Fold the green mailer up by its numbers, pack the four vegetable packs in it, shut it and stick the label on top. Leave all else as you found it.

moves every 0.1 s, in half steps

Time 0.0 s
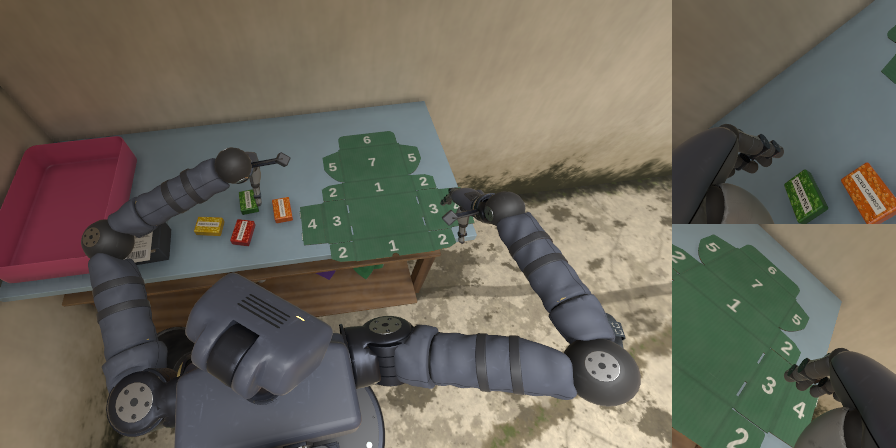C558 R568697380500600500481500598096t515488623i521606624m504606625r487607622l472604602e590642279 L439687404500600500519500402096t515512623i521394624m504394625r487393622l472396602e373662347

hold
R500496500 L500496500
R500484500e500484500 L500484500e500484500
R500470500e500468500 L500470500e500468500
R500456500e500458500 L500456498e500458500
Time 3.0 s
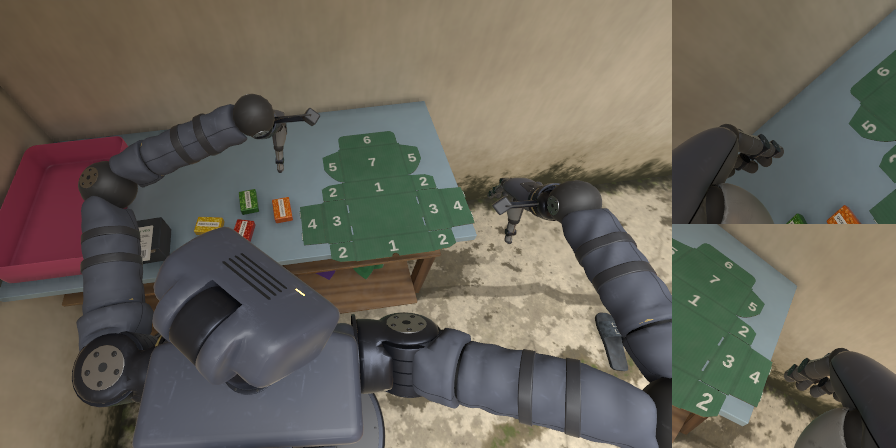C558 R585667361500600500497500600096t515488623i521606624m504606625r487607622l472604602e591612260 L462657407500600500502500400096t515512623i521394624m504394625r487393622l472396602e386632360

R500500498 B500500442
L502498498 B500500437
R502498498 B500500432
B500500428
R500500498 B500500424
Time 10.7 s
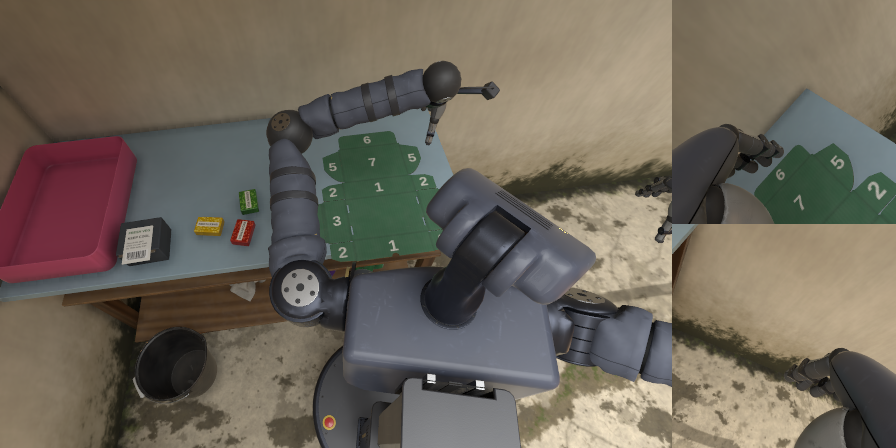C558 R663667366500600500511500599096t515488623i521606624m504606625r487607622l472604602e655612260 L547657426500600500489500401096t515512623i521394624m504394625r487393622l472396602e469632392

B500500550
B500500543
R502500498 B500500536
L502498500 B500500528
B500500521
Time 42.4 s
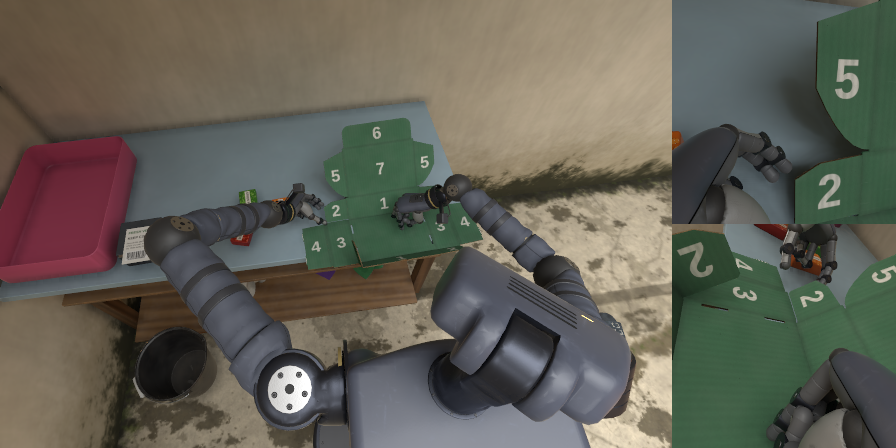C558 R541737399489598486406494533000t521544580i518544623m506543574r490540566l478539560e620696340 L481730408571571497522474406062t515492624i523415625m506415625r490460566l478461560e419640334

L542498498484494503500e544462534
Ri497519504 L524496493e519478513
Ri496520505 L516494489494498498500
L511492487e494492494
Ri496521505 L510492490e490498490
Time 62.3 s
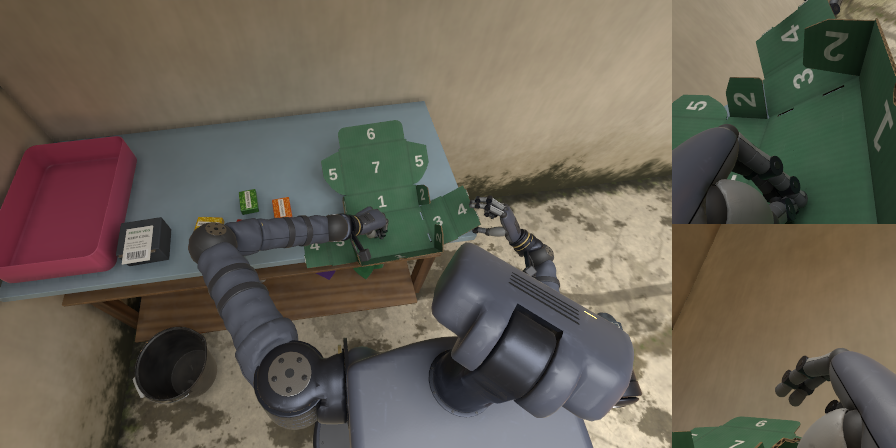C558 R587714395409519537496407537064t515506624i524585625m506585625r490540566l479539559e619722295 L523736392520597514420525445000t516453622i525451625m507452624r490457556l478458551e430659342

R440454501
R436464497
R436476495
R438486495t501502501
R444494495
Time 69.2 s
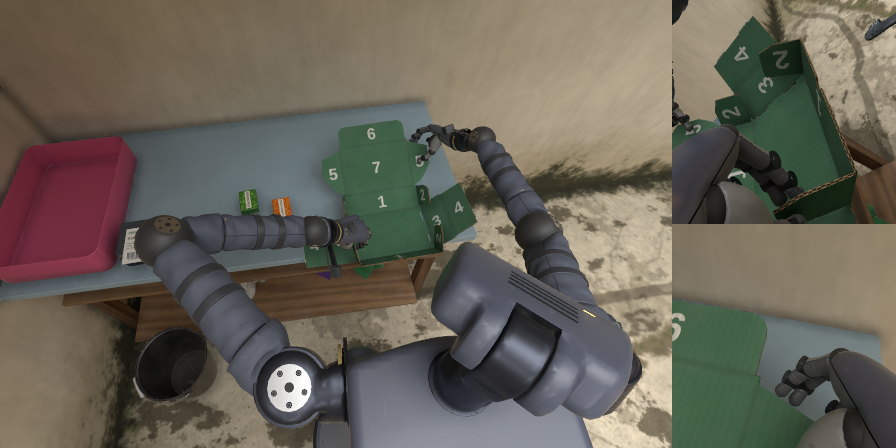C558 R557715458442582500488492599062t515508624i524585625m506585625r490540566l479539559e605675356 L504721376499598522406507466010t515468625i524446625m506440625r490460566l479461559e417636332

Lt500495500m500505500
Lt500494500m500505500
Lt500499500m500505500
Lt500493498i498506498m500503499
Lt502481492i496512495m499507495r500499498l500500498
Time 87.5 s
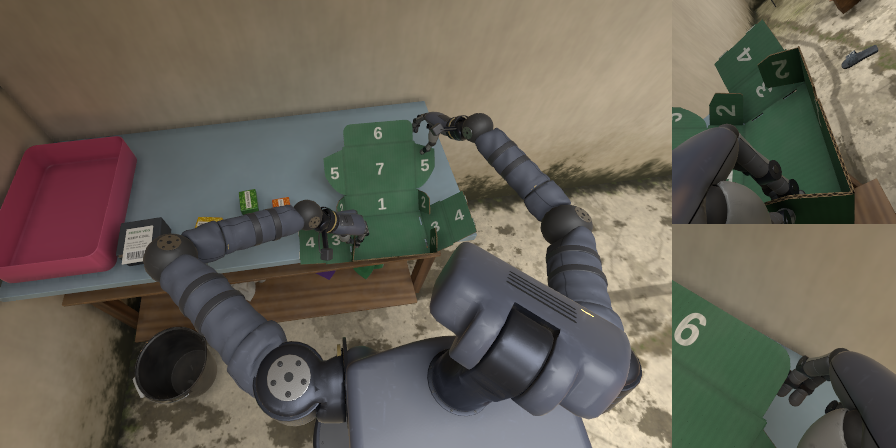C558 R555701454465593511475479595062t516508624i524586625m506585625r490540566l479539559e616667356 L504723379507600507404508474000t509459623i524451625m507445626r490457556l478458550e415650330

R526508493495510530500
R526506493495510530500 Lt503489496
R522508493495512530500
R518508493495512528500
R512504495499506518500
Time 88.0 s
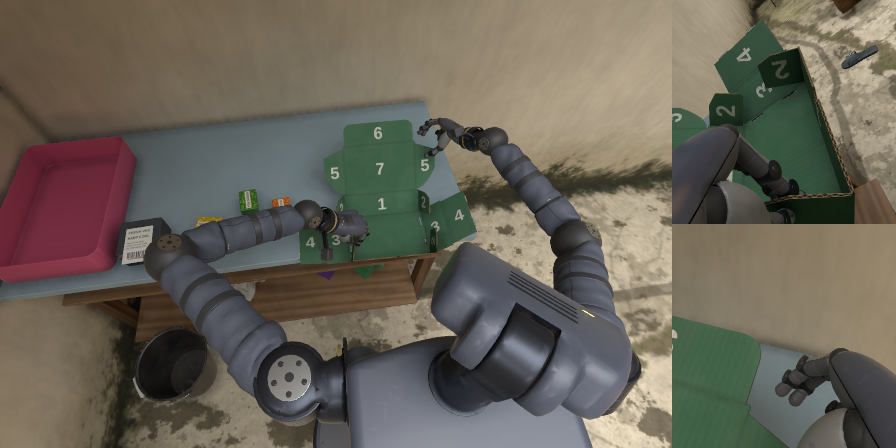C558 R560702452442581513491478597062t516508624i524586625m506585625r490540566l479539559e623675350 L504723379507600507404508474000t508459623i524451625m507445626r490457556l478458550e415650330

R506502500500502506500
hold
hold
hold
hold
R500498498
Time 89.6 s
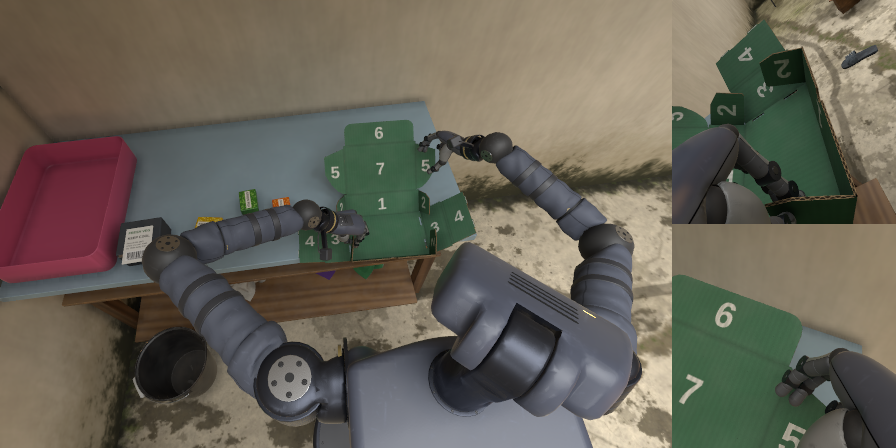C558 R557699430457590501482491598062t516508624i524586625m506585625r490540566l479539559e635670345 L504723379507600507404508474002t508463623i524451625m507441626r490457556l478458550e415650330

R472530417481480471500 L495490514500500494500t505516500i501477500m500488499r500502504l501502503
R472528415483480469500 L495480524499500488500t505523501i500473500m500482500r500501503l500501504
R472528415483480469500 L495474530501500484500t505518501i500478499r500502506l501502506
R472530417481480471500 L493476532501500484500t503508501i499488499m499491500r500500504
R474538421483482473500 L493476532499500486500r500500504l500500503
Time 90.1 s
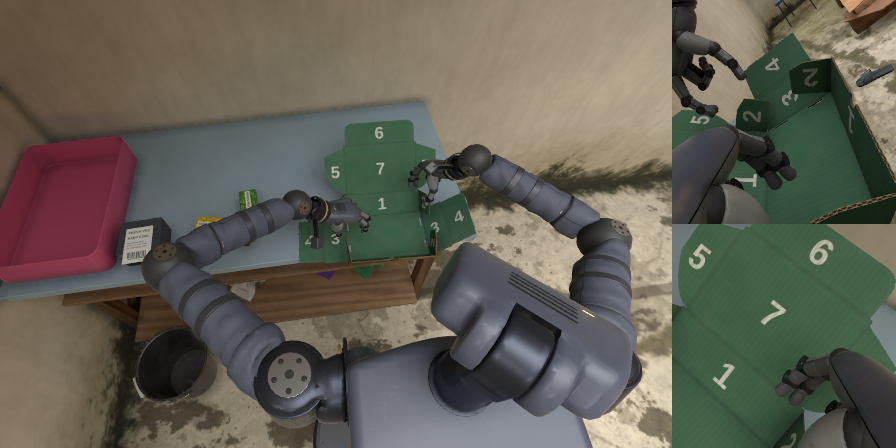C558 R551707407485597480466514593062t516508624i524586625m506585625r490540566l479539559e633667347 L502717386518598507405520474046t514484624i524423626m507423625r490459562l479460557e413654328

R476546425485484477500e482500511 L493476532499500484500t501500500r500500502l500500502
R479562435489490484500e490512502 L486484541503500480500r500500502l500500502
R483576445494494490500 L474492553505500476500r500500502
R486588453 L461504566507500470500r500500502
R490584464 L455512572510500465500r500501501e518564501
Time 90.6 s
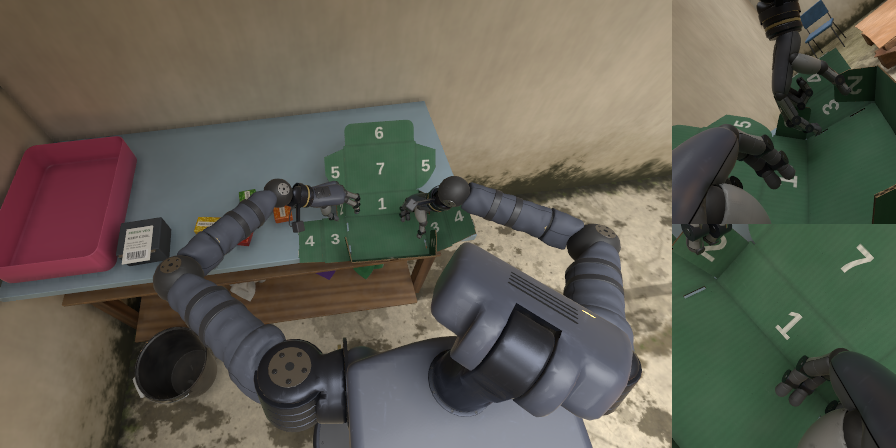C558 R547724392497596473462524589062t516508624i524586625m506585625r490540566l479539559e630673347 L498714398537592510411538475047t515484624i524422626m506422625r490459565l478460559e414664326

R495564478 L471518561509500476500r500501501l501501501e527550511
R498540492 L494518544505500488500e531540517
R500530500 L511520530e531534517
R502528500 L513520521
R502524498 L509514514
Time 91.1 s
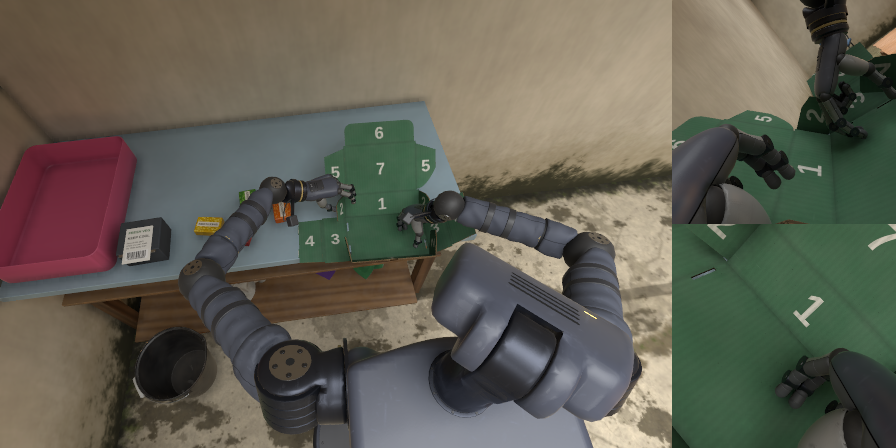C558 R545734390496597475461522590060t516508624i524584625m506582624r490540566l479539559e630678345 L496719409548587513416550477047t515484624i524422626m506422625r490460566l479461560e422675330

R504522496m500504502 L504506508500500500500
Rm500505502 L500502504
Ri500502500m500507502
Ri500503500m500508502
Rm500508503
Rm500509503 L500502504
Ri499503500m499510503 L500502506
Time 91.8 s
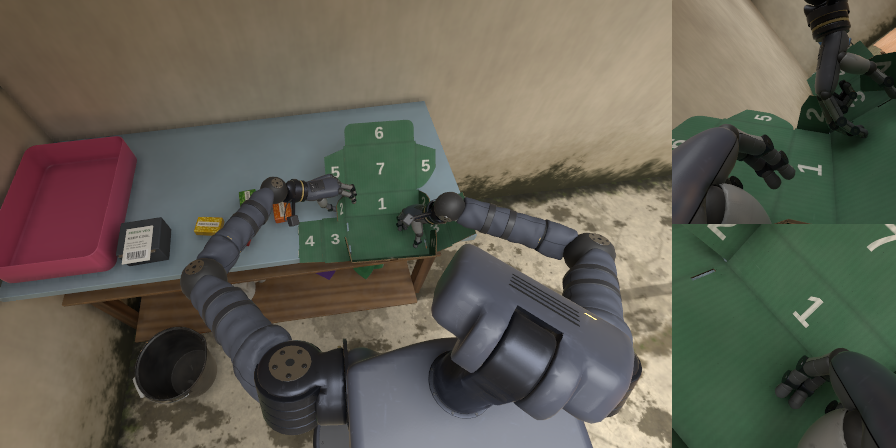C558 R545734390495597475461521590060t516508624i524584625m506582624r490540566l479539559e630678345 L496720410548587514416550477047t515484624i524422626m506422625r490460566l479461560e422675330

hold
Ri500504501m499511504
Rm500512504
Rm500513504
Ri500504500 L514500501
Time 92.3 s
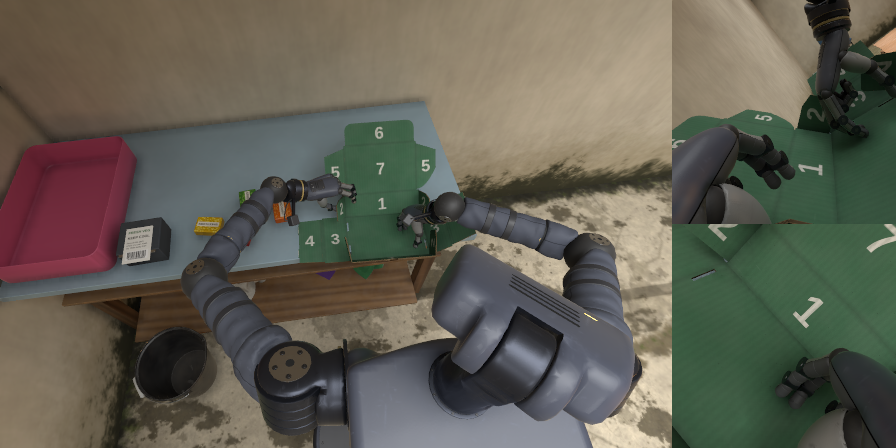C558 R545734390496597476461521590061t516508624i524585626m506582625r490540566l479539559e630678345 L497719410548587514416550477047t515484624i524422626m506422625r490460566l479461560e423675331

Rm500514503 L538498498500502500500
Ri500503499m500515503 L558500499500504500500
Rm500516503 L564508501
L558516509e529506523
Ri500499500m500517503 L551524520e537508526
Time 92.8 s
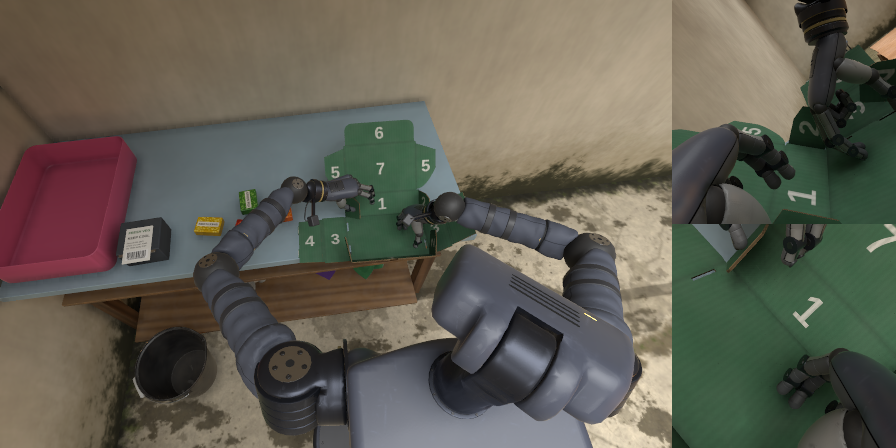C558 R545734390496597476461521590062t516508624i524588625m506582625r490540566l479539559e630678345 L511721410548587513416550479048t515485624i524422626m506422625r490460566l479461560e428677335

Ri500498500m500518503 L543526528
Ri500497500 L533530530
Rm500519503 L507512514t500499500
Rm500520502 L469484483
R504502502 L437468471t500499500
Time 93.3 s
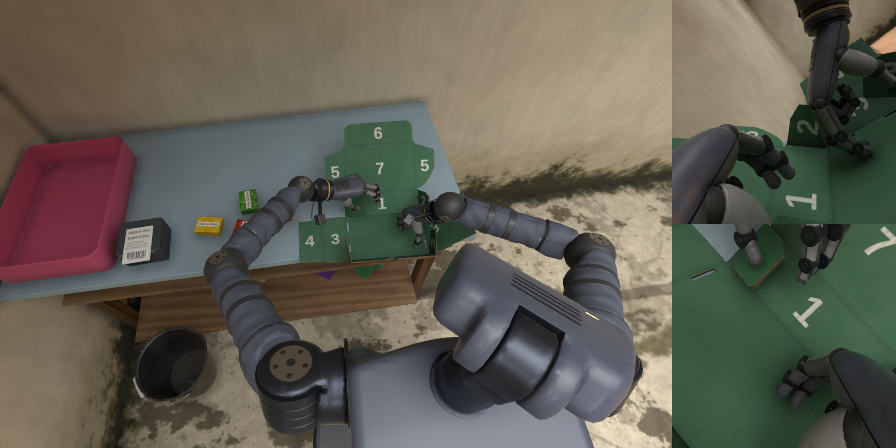C558 R546734390496597475461521590061t516508624i523585625m506583625r490540566l479539559e630678345 L512722411548587513416550479047t515484624i524422626m506422625r490460566l479461560e432678337

R507466514m500521502 L419470480e440476465
R507430530494502498500 L429480479498500504500
R510406538496504502500m500496499 L452486466499500514500
R512404539502506506500m500486499 L477488443501502522500
R516416543506508510500m500485498e510464506 L497486428501502530500
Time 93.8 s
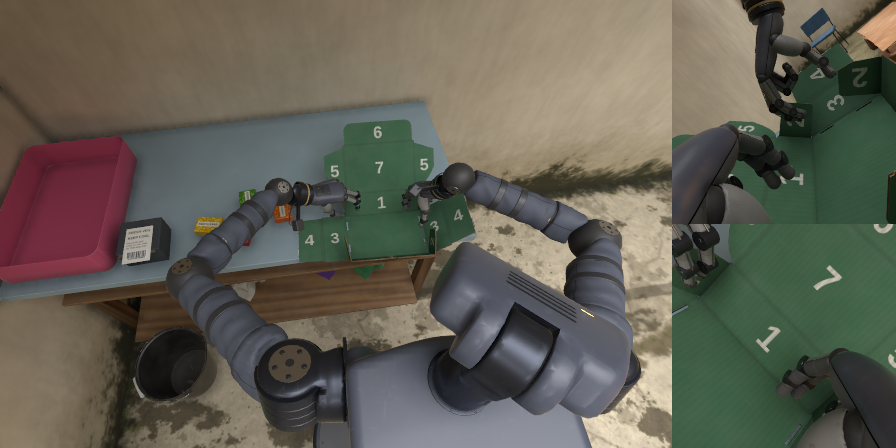C558 R548714398493596474464521591066t515508624i523585625m506592626r490540566l479539559e630670348 L498717401538592513411540479047t515484624i524422626m506422625r490460566l479461560e417670328

R518434553509510516500m500491499e514474499 L506488420502500534500
R525452565513514521500e522490489 L510488419502500534500
R529464569517518527500e525502483 L512490419502500534500
R529468569519518529500m500499500 L512488419500502536500
R529470569519518529500 L509490438499502528500
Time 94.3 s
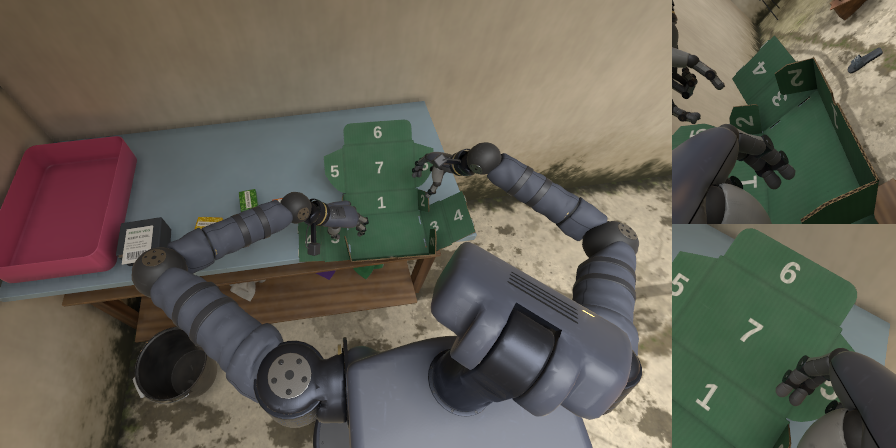C558 R554702416469595490475502597062t515508624i523585625m506586625r490540566l479539559e636668345 L500714379507599515402510480047t515484624i524422626m506422625r490460566l479461560e410652324

R527472571517520529500 L503496470501500514500e500476502
R527474571517520529500 Le502492502
R525474571519518529500
R523478569517518527500
R519488565515516523500
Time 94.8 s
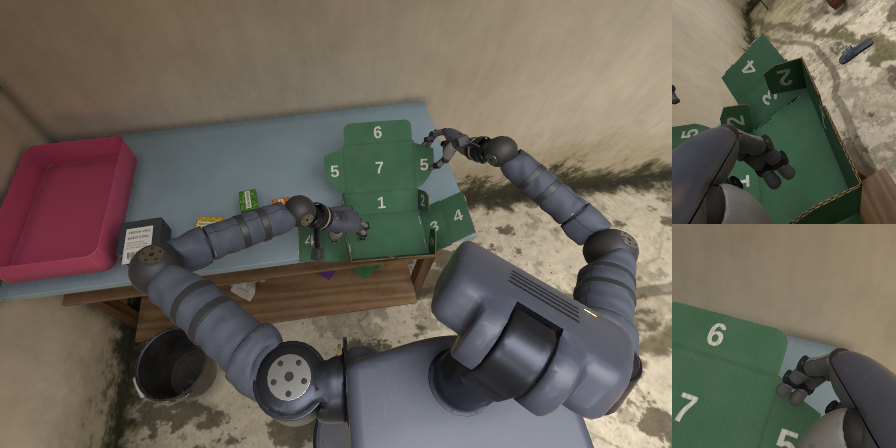C558 R559695434448585510492483598062t515508624i523585625m506586625r490540566l479539559e637671343 L500714377503599515402506480047t515484624i524422626m506422625r490460566l479461560e410649324

R511504564511510516500
R503522560
R496524546502502502500
R497514522 L500500500
hold
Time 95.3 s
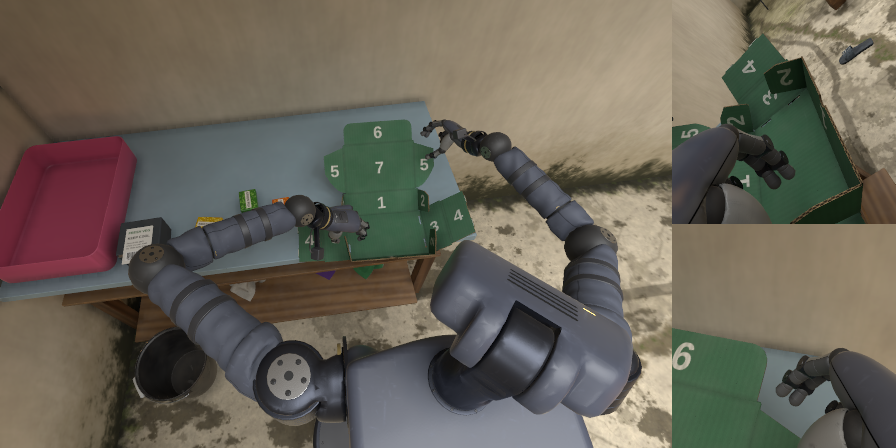C558 R560699447442580516498478598062t515508624i523585625m506586625r490540566l479539559e630674347 L500714378504599515402507480047t515484624i524422626m506422625r490460566l479461560e410649324

hold
hold
hold
hold
L500500498
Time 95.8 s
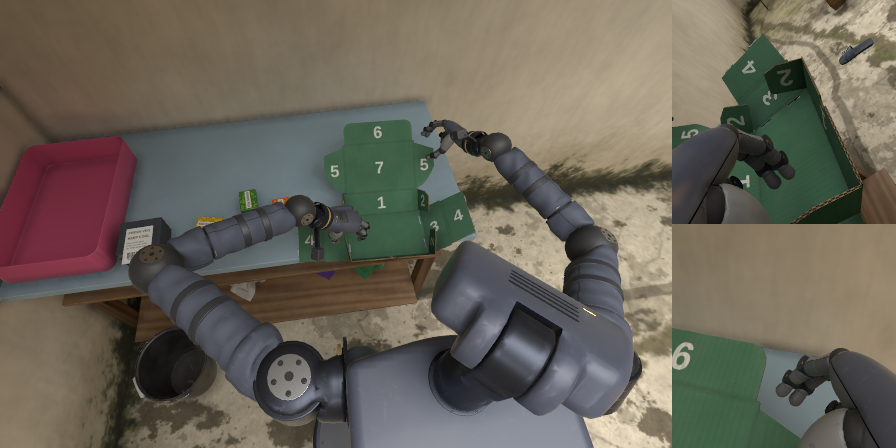C558 R560699447442580517498478598062t515508624i523585625m506586625r490540566l479539559e630674347 L500714377504599515402507480047t515484624i524422626m506422625r490460566l479461560e410649325

hold
hold
hold
R500514504498496500500 L500514504t500495500i500505500m500505500
R500528506496492502500 L500530510500502500500
R500536508496492504500 L501538512500504498500i500505500m500505500
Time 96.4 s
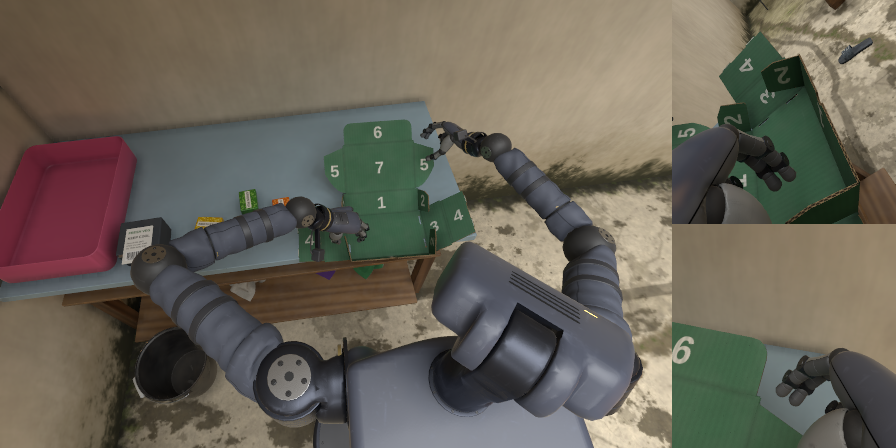C558 R561701448441580514495480598062t515508624i523585625m506586625r490540566l479539559e629675347 L500717378504599515402507480040t515481624i524426626m506426625r490460566l479461560e411651325

R500536508496492504500 L501534512t500496500i500506500m500505500
R500536508496492502500 L500520506500502500500t500496500i500506500m500505500
R500534506496492502500 Lt500496500i500506500m500505500
R500520504 L500500500t500496500i500506500m500505500
R500506500500498500500 Lt500496500i500506500m500505500
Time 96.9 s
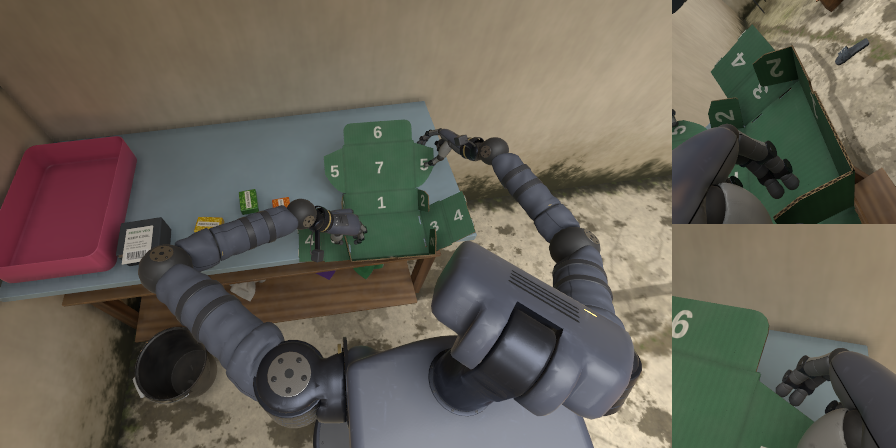C558 R560710449438579507489483598062t515508624i523585625m506586625r490540566l479539559e624678348 L500722380504599515402507482027t515475624i524434626m506433625r490460566l479461560e412653326

R500500500 Lt500496500i500506500m500505500
Lt500495500i500506500m500505500
Lt500495500i500506500m500505500
Lt500495500i500506500m500505500
Lt500495500i500506500m500505500
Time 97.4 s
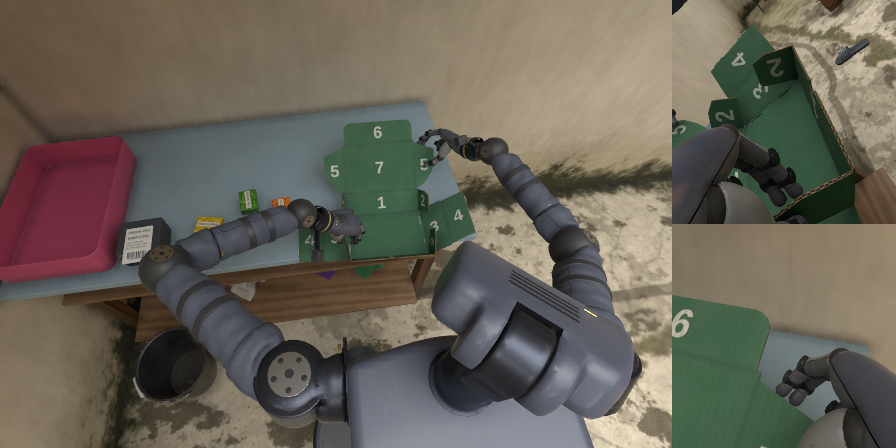C558 R560710449439579507489482598062t515508624i523585625m506586625r490540566l479539559e623678348 L500722380504599515402507482012t516469624i524443626m506441625r490460566l479461560e412653326

Lt499495500i500506500m500505500
Lt499495500m500505500
Lt500495500m500505500
Lm500504500
Lt501488496i498509497m500504497r500500499l500499499
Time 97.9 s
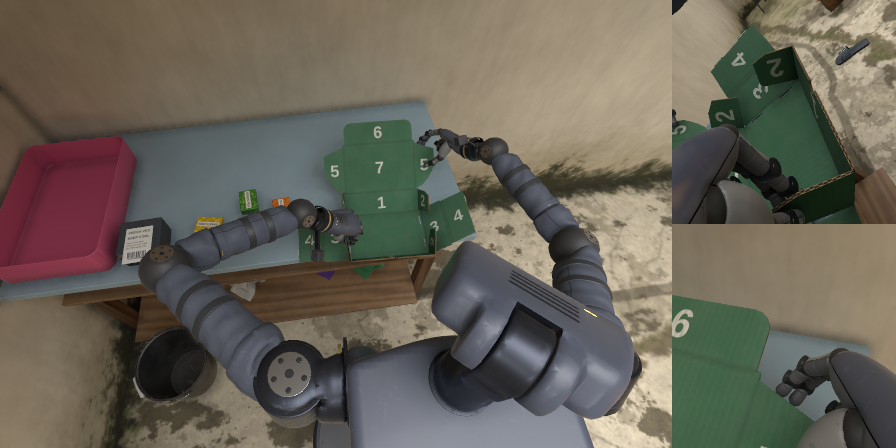C558 R560710449439579507489482598062t515508624i523585625m506586625r490540566l479539559e623678348 L500722380504599515402507482001t515463625i524448626m506447626r490460566l479461560e412653326

L500502502t503476490i496515494m499509494r500500497l500500497
L500508510494500500500t504468483i494519491m499514491l501500497
L503514518490500498500i494517492r500500497l501500497
L503522520488502497500t504467484i492518492m500515492r500500497l501499497
L503524520488502497500r500500497
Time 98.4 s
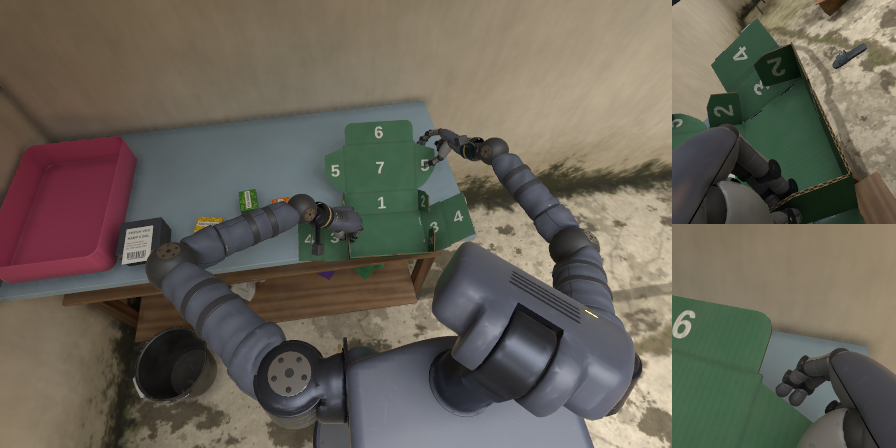C558 R561710449439579507489482598062t515508624i523585625m506586625r490540566l479539559e623678348 L501724383506599509402507482000t513461624i523451625m503448625r490460562l479461556e415655329

R500500500 L501528514490502496500m501516491r500500497l500500498
R500498498 L498532508492502492500t506467484r500500497l500500498
R495494486500496500500 L494534502495502488500
R493488470504492500500 L494534498497502488500i493516492r500499497l500499498
R496472452514494501500 L496520500502500492500
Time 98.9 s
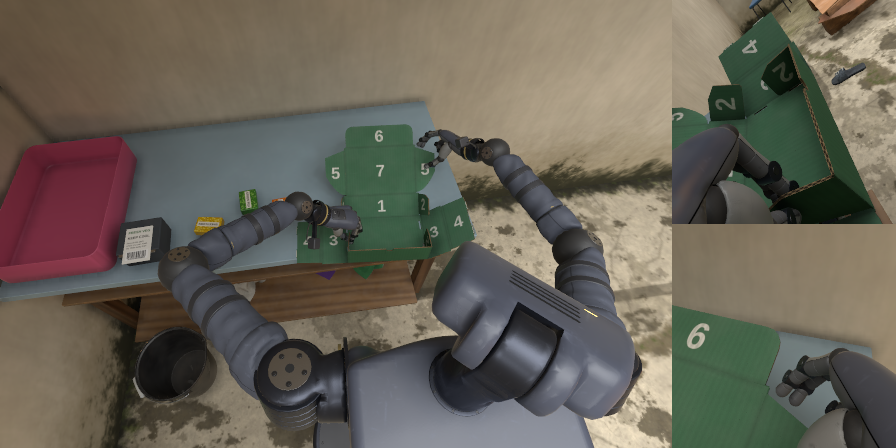C558 R560709446439579507486481597062t515508624i523585625m506586625r490540566l479539559e626678347 L501729385514599502403514482000t513461624i525452625m508448626r490460558l479460553e417662330

R505460440520498503500
R509456432516498503500 L498518498500500500500t508468484m497517489r499499499l500499499
R509460430508498504500
R507466428
R507472430 Lm498518489r500498499
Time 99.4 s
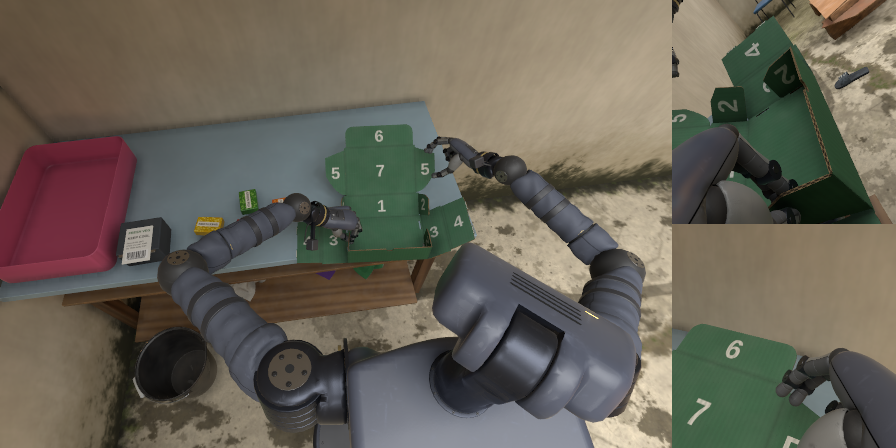C558 R561698430437576515486469594062t515508624i523585625m506586625r490540566l479539559e643678334 L501729385516599503403516482000t513461624i524452625m507447626r490459557l478459551e416663329

R505480442500500500500
R506488454
R504494464 L498518500
R503496470
R503498470 Lt510468484m499518488
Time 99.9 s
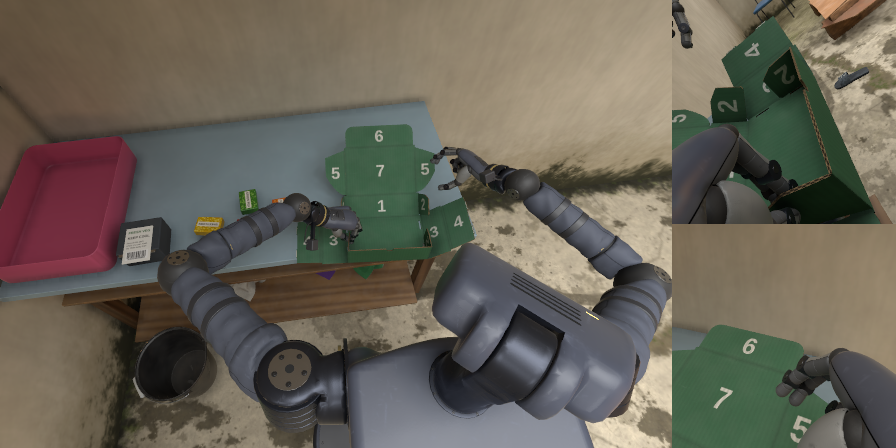C558 R563694416437576516486469594062t515508624i523585625m506586625r490540566l479539559e651677326 L501729385516599503403516482000t513461624i524452625m506447626r490457556l478459551e416663329

R505500472
R501500484
hold
hold
hold
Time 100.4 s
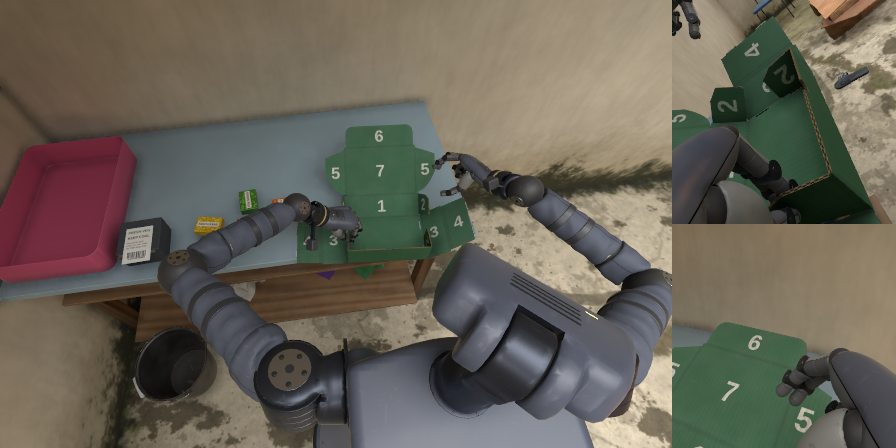C558 R564693410437576516486469594062t515508624i523585625m506586625r490540566l479539559e653677323 L501729385516599503403516482000t513461624i524452625m506447626r490457556l478459551e416663329

hold
hold
R500502506
hold
Lt511468484m499519488
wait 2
R496514548492504498500
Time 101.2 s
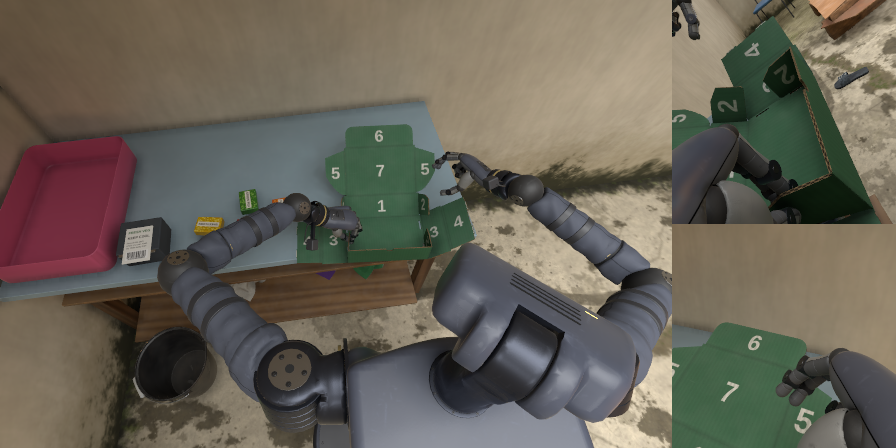C558 R564693411437576516486469594062t515508624i523585625m506586625r490540566l479539559e653677323 L501729385516599503403516482000t513461624i524452625m506447626r490457556l478459551e416663329

R494524594486506497500
R491528615484508497500
R493528614486508497500
R493528610486508497500
R495530604486508497500
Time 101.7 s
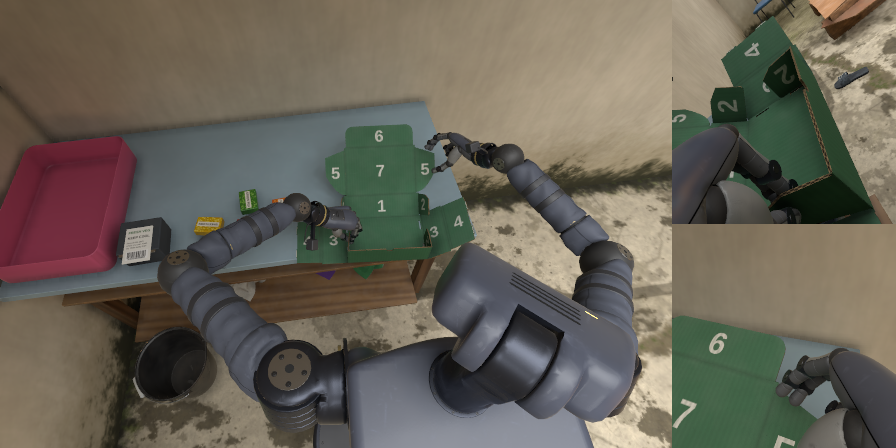C558 R562700437439579509491482598062t515508624i524585625m506586625r490540566l479539559e635677342 L501729385516599503403516482000t513461624i524452625m506447626r490457556l478459551e416663329

R495538574490508496500 Lt512468483m498520487
R498544542
R501550518
R502548508500502500500
R500536498
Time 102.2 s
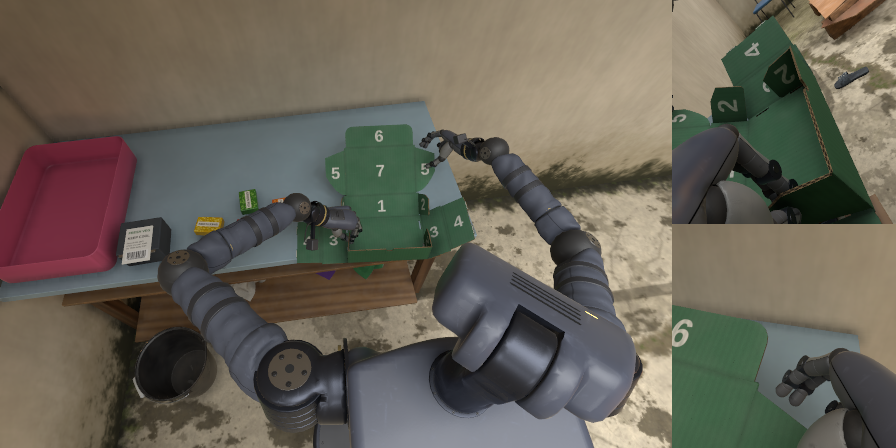C558 R562710448441580507494487599062t515508624i524585625m506586625r490540566l479539559e624680347 L501729385516599503403516482000t514461624i524452625m507447626r490457556l478459551e416663329

R498518494
R500506490e514498495
R501498486
R503478472510500500500
R504464454520500501500
